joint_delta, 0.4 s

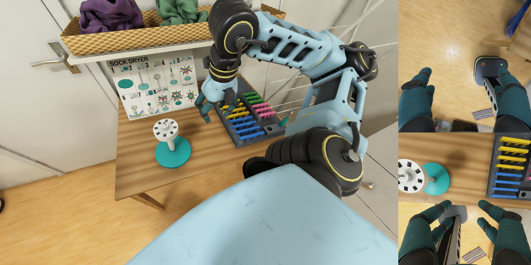R joints 110 80 -79 141 -71 107 -12, 310 -263 278, 11 -6 -99, -26 -96 3, 46, tips 19 -30 131, 19 32 132, -19 32 132, -19 -31 132. L joints 22 103 -11 123 -73 93 -60, 354 378 237, 0 0 -100, 0 -100 0, 112, tips 19 66 131, 19 -66 131, -19 -66 131, -19 66 131. Torso joints 631. Base. Head -38 54. Camera 110 -45 572, 46 -36 -81, -62 -79 0

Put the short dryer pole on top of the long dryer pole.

R490789499478453550075479t500507499i500489498m500489498r500511498 L497499504500499502501500 B500500500
